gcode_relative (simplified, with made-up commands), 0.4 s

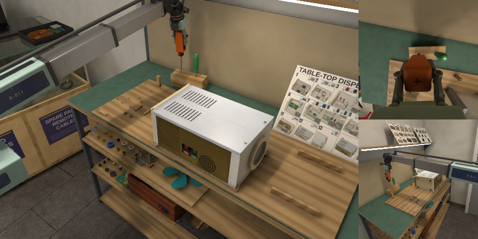R 1076 -11 255, 25 6 -97, 22 -98 0, 41. Base. Camera -33 -926 829, 61 52 -60, 63 -77 -2

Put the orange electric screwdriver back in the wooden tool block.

G91 G1 X0.8 Y-0.2 Z-3.0 A-0.2 B0.3 C0.0 S31.5
